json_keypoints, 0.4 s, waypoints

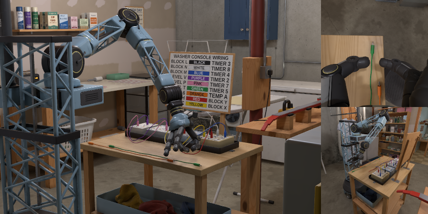R 396 -424 63, -18 -48 -86, -97 21 9, 20, tips 0 -23 158, 30 124 157, 0 21 160, -30 125 157. Base. Camera -1437 -1426 607, 83 53 -16, 53 -85 -1
{"arm": {"points": [417.5, -366.8, 166.0, 415.5, -428.0, 60.9, 376.2, -419.7, 64.5], "thumb": [0.0, -22.7, 157.9], "index": [30.3, 124.4, 156.9], "middle": [0.0, 20.9, 160.0], "ring": [-30.3, 124.9, 156.6]}, "base": [0.0, 0.0, 0.000]}

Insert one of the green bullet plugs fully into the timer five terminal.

{"arm": {"points": [415.7, -359.9, 89.9, 413.2, -458.5, 18.7, 373.4, -453.4, 24.6], "thumb": [0.0, -23.4, 158.3], "index": [30.3, 124.4, 156.8], "middle": [0.0, 21.6, 160.3], "ring": [-30.3, 124.8, 156.7]}, "base": [0.1, 0.0, 0.000]}
